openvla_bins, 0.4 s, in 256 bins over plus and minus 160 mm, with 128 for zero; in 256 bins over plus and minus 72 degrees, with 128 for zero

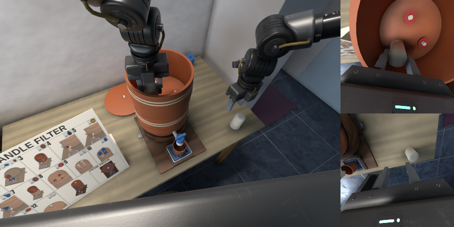R 254 -34 646, 0 54 84, 89 -39 25, 45. L -61 -75 523, 0 54 84, 99 -11 7, 44. Base. Head -7 57. Camera 718, 0 -54 -84

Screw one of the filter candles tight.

128 128 128 128 128 128 105 128 128 128 128 128 128 138 128 128 128 128 128
